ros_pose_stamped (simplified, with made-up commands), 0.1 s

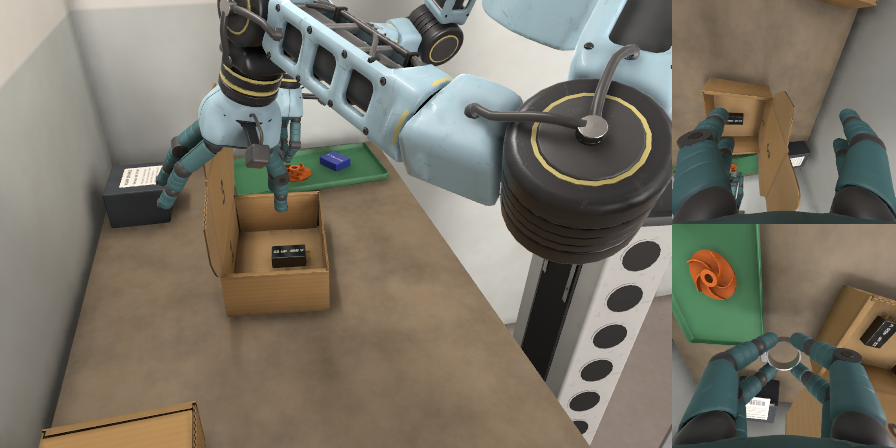R 433 -214 122, 18 1 -98, -26 96 -4, 11, tips 19 -14 130, 19 14 130, -19 14 130, -19 -15 130. L 481 151 250, 30 -17 -94, 93 26 25, 112, tips 19 66 131, 19 -66 131, -19 -66 131, -19 66 131. Base. Camera 393 693 554, -7 -83 -55, -100 8 -1
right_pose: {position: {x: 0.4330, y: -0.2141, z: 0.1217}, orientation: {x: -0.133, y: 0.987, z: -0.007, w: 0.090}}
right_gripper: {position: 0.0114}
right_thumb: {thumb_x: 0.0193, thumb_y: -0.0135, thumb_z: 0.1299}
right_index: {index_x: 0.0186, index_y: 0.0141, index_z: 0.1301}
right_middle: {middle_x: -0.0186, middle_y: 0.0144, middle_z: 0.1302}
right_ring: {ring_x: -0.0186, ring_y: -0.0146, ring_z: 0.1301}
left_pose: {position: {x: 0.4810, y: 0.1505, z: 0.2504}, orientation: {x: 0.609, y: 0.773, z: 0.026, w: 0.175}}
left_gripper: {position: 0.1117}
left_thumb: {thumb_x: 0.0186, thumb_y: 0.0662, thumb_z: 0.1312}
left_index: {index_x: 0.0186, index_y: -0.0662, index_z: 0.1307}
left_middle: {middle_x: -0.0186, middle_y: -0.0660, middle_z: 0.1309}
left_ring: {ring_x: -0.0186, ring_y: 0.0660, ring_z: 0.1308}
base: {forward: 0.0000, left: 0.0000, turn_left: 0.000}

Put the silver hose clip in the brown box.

right_pose: {position: {x: 0.4437, y: -0.1415, z: 0.1252}, orientation: {x: -0.076, y: 0.992, z: -0.001, w: 0.100}}
right_gripper: {position: 0.0000}
right_thumb: {thumb_x: 0.0181, thumb_y: -0.0033, thumb_z: 0.1261}
right_index: {index_x: 0.0186, index_y: -0.0030, index_z: 0.1223}
right_middle: {middle_x: -0.0186, middle_y: -0.0035, middle_z: 0.1221}
right_ring: {ring_x: -0.0186, ring_y: 0.0014, ring_z: 0.1225}
left_pose: {position: {x: 0.4818, y: 0.1506, z: 0.2501}, orientation: {x: 0.609, y: 0.773, z: 0.026, w: 0.175}}
left_index: {index_x: 0.0186, index_y: -0.0661, index_z: 0.1308}
left_middle: {middle_x: -0.0186, middle_y: -0.0659, middle_z: 0.1310}
left_ring: {ring_x: -0.0186, ring_y: 0.0659, ring_z: 0.1309}
base: {forward: -0.0001, left: -0.0001, turn_left: 0.000}
